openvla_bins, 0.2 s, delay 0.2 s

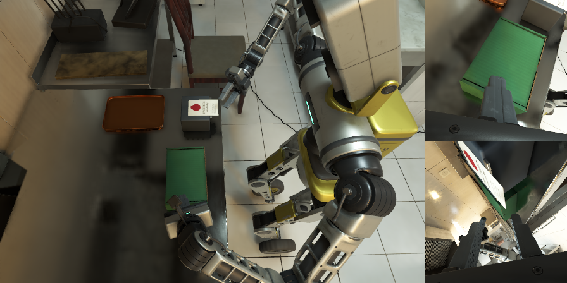R 46 -151 948, -55 82 -16, 42 43 80, 40. L -84 166 722, -24 -30 92, 95 -26 17, 0. Base. Camera 846, 2 -51 -86

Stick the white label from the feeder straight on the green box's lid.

128 129 129 127 128 128 92 128 128 128 128 128 128 0 128 128 128
